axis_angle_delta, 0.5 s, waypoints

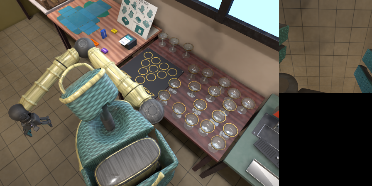R 388 374 228, 0 0 -100, 0 100 0, 112. Base. Camera -283 13 1279, 47 -24 -85, -49 -87 -3

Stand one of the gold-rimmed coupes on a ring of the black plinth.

position: -0.1 0.0 0.1; rotation: 0.04 -0.99 0.12 0.1
base: 13.2 0.0 0.0
